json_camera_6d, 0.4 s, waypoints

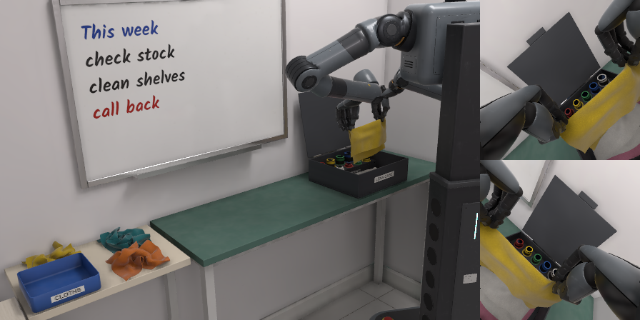R 584 -174 2002, 5 95 30, -68 -18 71, 0, tips 16 37 123, 24 52 125, 6 50 126, -13 48 121. L 434 -131 1902, 6 95 31, 47 25 -85, 0, tips 16 -42 121, 24 -48 124, 6 -45 124, -13 -48 121. Base. Camera 740, -5 -95 -30
{"right": {"position": [0.584, -0.174, 2.002], "rotation": [-0.735, 0.237, -0.636, -0.676, -0.184, 0.713], "gripper": 0.000, "thumb": [0.016, 0.037, 0.123], "index": [0.024, 0.052, 0.125], "middle": [0.006, 0.050, 0.126], "ring": [-0.013, 0.048, 0.121]}, "left": {"position": [0.434, -0.131, 1.902], "rotation": [0.880, -0.196, 0.433, 0.472, 0.247, -0.847], "gripper": 0.000, "thumb": [0.016, -0.042, 0.121], "index": [0.024, -0.048, 0.124], "middle": [0.006, -0.045, 0.124], "ring": [-0.013, -0.048, 0.121]}, "base": [0.000, 0.000, 0.000]}

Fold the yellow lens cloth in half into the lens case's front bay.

{"right": {"position": [0.584, -0.173, 2.002], "rotation": [-0.735, 0.237, -0.636, -0.676, -0.184, 0.713], "gripper": 0.000, "thumb": [0.022, 0.072, 0.105], "index": [0.022, 0.030, 0.114], "middle": [0.006, 0.037, 0.118], "ring": [-0.013, 0.048, 0.121]}, "left": {"position": [0.434, -0.130, 1.902], "rotation": [0.878, -0.197, 0.437, 0.476, 0.246, -0.845], "gripper": 0.000, "thumb": [0.022, -0.070, 0.106], "index": [0.021, -0.027, 0.113], "middle": [0.006, -0.037, 0.118], "ring": [-0.012, -0.049, 0.121]}, "base": [0.000, 0.000, 0.000]}
